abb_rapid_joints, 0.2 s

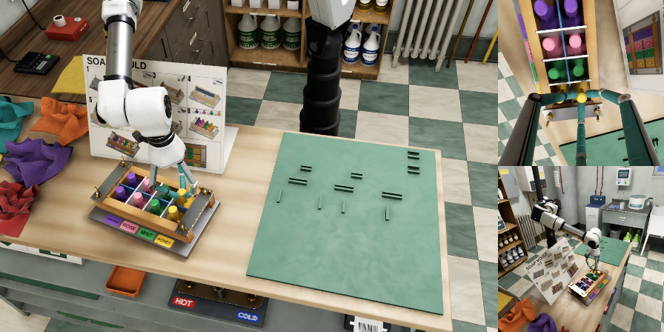R joints 64 126 -93 87 -71 67 63, 114 -731 87, 1 3 -100, 28 96 3, 16, tips 0 -14 199, 13 8 199, -11 7 199. Torso joints 398. Base. Camera 708 -1007 914, -49 42 -76, 70 71 -6
MoveAbsJ [64.5,126.0,-93.3,87.3,-70.9,67.0,62.6], vmax, fine, tool0;
g_MoveTo 15.6;
Set_thumb [0.0,-13.8,198.9];
Set_index [13.4,8.5,198.9];
Set_middle [-10.9,6.9,198.7];
Set_torso [397.5];
Set_base [0.0,0.0,0.0];

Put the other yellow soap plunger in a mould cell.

MoveAbsJ [64.7,125.6,-94.3,87.2,-70.9,66.0,62.6], vmax, fine, tool0;
g_MoveTo 13.3;
Set_thumb [0.0,4.6,192.6];
Set_index [-14.6,-8.5,184.9];
Set_middle [16.1,-8.8,185.7];
Set_base [0.0,0.2,0.0];
